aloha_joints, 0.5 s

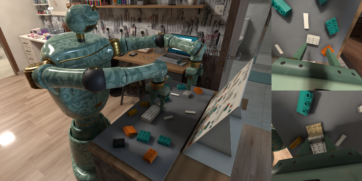R joints 111 -6 -101 69 -109 97 -46, 523 86 33, 0 1 -100, 100 1 0, 47. L joints 112 43 -95 73 132 -111 63, 616 317 73, 0 0 -100, 6 100 0, 66. Torso joints 208. Base. Camera 856 -522 544, -52 68 -51, 81 59 -5
[1.949, 0.758, -1.666, 1.282, 2.296, -1.944, 1.095, 0.60, 1.945, -0.099, -1.763, 1.211, -1.895, 1.693, -0.809, 0.43, 0.208, 0.000, 0.000, 0.000]

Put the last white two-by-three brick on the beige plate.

[1.941, 0.777, -1.676, 1.380, 2.276, -1.909, 1.164, 0.60, 1.951, -0.097, -1.761, 1.217, -1.893, 1.695, -0.803, 0.55, 0.207, 0.000, 0.000, 0.000]
